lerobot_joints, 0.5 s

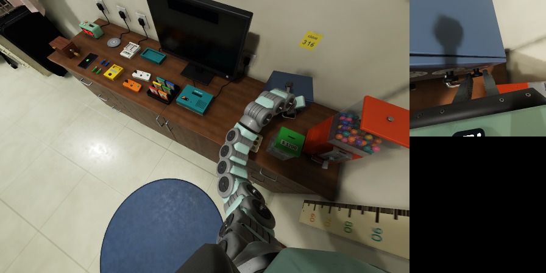R joints 78 11 -20 22 -66 -27 -41, 249 -671 120, -31 -71 -64, -55 -42 73, 25. Torso joints 241. Base. Camera 263 -36 744, 28 -23 -93, -64 -76 0
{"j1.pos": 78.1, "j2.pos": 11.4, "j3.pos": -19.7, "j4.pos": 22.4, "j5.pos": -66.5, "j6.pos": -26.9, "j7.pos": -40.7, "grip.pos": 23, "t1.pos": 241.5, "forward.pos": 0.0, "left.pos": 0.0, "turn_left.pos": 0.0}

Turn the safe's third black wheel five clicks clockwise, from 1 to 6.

{"j1.pos": 91.1, "j2.pos": 13.8, "j3.pos": -23.9, "j4.pos": 21.9, "j5.pos": -52.4, "j6.pos": -32.4, "j7.pos": -43.0, "grip.pos": 14, "t1.pos": 241.3, "forward.pos": 0.1, "left.pos": 0.2, "turn_left.pos": 0.0}
